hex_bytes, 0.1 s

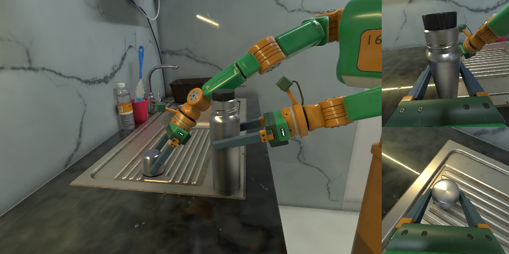R -136 320 582, -65 74 -15, -22 1 98, 67. L 53 206 471, -93 26 24, 25 0 97, 64. Camera 342, -3 35 94, 100 7 0

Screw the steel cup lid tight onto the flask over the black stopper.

8087FD7F8800800800A7F80080080080080080051C
